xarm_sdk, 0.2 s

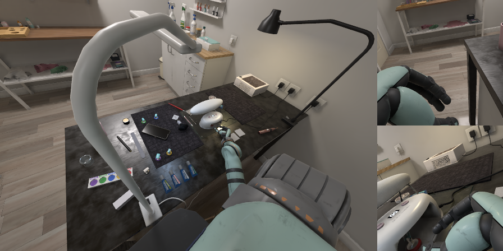R 367 -551 30, 94 -7 -34, -7 -100 0, 7, tips 13 26 105, 13 53 106, 5 37 62. L 418 311 117, 10 -56 -82, -99 -17 0, 17, tips 13 -24 104, 20 -54 105, 6 -54 106. Base. Head -40 41. Camera 142 -55 578, 46 -49 -74, -64 -76 11
right.set_servo_cartesian([367.5, -551.3, 30.4, -179.7, -70.0, -4.3])
right.set_gripper_position(70)
right.move_thumb(13.0, 25.8, 104.6)
right.move_index(12.8, 53.4, 105.7)
right.move_middle(5.3, 36.6, 62.1)
left.set_servo_cartesian([418.0, 311.2, 116.9, 179.8, -34.9, -80.1])
left.set_gripper_position(181)
left.move_thumb(12.6, -24.4, 104.1)
left.move_index(19.6, -54.0, 105.0)
left.move_middle(5.9, -54.3, 105.7)
base.move(0.0, 0.0, 0.0)
head.move(-40.5, 40.7)

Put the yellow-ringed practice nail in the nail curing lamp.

right.set_servo_cartesian([368.6, -528.1, 38.0, -179.7, -70.0, 0.7])
right.set_gripper_position(111)
right.move_thumb(13.0, 22.8, 104.6)
right.move_index(12.8, 55.4, 105.7)
right.move_middle(5.3, 36.6, 62.3)
left.set_servo_cartesian([418.3, 311.2, 116.6, 179.8, -34.9, -80.1])
left.set_gripper_position(183)
left.move_thumb(12.6, -24.2, 104.1)
left.move_middle(5.9, -55.0, 105.1)
head.move(-40.3, 40.7)
